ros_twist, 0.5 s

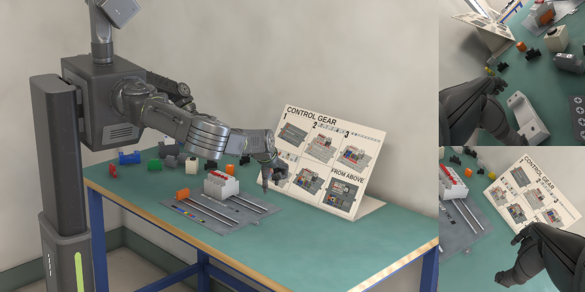R 431 -331 151, 0 0 -100, 90 44 0, 37, tips 13 5 104, 13 73 105, 5 36 62, -8 34 55, -17 33 50. L 569 370 51, 0 0 -100, -43 90 0, 81, tips 13 24 96, 18 -102 96, 3 -102 98, -11 -102 95, -24 -97 79. Base. Camera -639 -1828 973, 48 80 -35, 86 -51 -1

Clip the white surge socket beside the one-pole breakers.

right_twist: {linear: {x: 0.000, y: 0.000, z: 0.000}, angular: {x: 0.00, y: 0.00, z: 0.00}}
right_gripper: {position: 0.037}
right_thumb: {thumb_x: 0.000, thumb_y: 0.000, thumb_z: 0.000}
right_index: {index_x: 0.000, index_y: 0.000, index_z: 0.000}
right_middle: {middle_x: 0.000, middle_y: 0.000, middle_z: 0.000}
right_ring: {ring_x: 0.000, ring_y: 0.000, ring_z: 0.000}
right_little: {little_x: 0.000, little_y: 0.000, little_z: 0.000}
left_twist: {linear: {x: -0.002, y: 0.000, z: -0.022}, angular: {x: 0.00, y: 0.00, z: 0.00}}
left_gripper: {position: 0.081}
left_thumb: {thumb_x: 0.000, thumb_y: -0.002, thumb_z: 0.000}
left_index: {index_x: 0.000, index_y: 0.007, index_z: 0.003}
left_middle: {middle_x: 0.000, middle_y: 0.004, middle_z: 0.002}
left_ring: {ring_x: 0.000, ring_y: 0.004, ring_z: 0.001}
left_little: {little_x: -0.001, little_y: 0.005, little_z: 0.003}
cmd_vel: {linear: {x: 0.000, y: 0.000}, angular: {z: 0.000}}
